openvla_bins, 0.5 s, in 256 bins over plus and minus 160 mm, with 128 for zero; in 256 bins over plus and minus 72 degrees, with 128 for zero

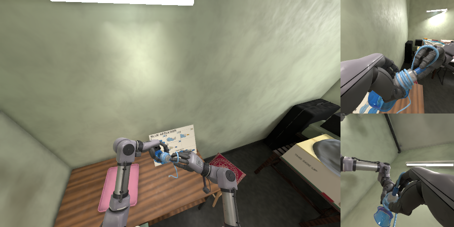R 22 241 573, -90 3 42, -29 -77 -56, 40, tips 15 19 125, 23 74 125, 5 75 126, -11 40 66, -27 38 59. L -37 230 617, 55 77 32, -58 63 -51, 34, tips 15 -20 124, 23 -74 125, 5 -65 126, -12 -43 55, -28 -40 50. Base. Head 6 40. Camera 1028, 0 -77 -64

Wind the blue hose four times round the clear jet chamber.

126 130 133 129 125 131 138 128 124 129 128 133 128 128 133 127 128 128 128 128 128 128 128 128 128 128 128 128 52 128 128 128 128 128 128 128 128 128 128 128 128 128 128 128 128 128 128 128 128
